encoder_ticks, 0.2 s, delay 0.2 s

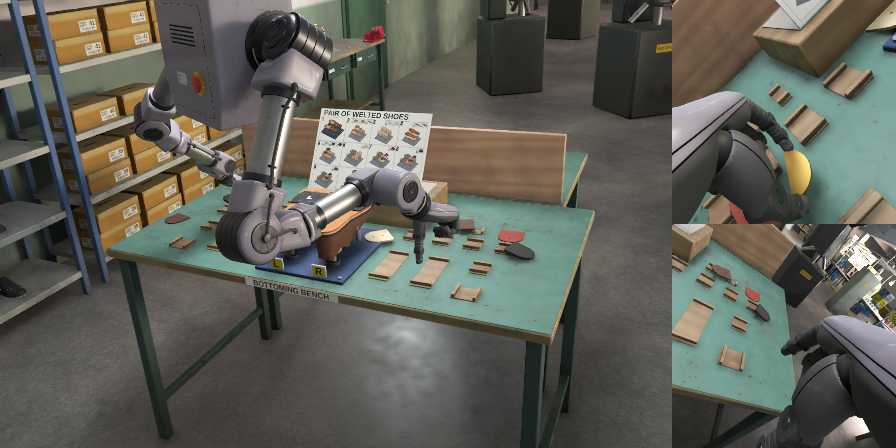R joints -38 15 135 10 -51 0, 307 -289 220, 16 0 -99, 97 18 15, 71, tips 16 -12 123, 26 105 125, 5 44 74, -11 40 66, -27 38 59. L joints -25 45 72 53 -15 -1, 274 625 44, 1 0 -100, -96 -26 -1, 31, tips 14 -12 125, 23 -72 126, 5 -43 68, -12 -41 61, -27 -38 55. Torso joints 662. Base. Camera -546 -1237 837, 49 78 -40, 83 -56 -7
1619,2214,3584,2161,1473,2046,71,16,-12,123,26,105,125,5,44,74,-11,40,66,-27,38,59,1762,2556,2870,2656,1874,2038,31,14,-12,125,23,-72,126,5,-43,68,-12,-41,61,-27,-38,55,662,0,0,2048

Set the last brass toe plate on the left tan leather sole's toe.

1619,2213,3584,2161,1473,2044,71,16,-12,123,26,105,125,5,44,74,-11,40,66,-27,37,59,1741,2570,2893,2625,1877,2088,16,16,-18,124,23,-67,125,5,-43,68,-11,-41,61,-27,-38,55,663,0,0,2048
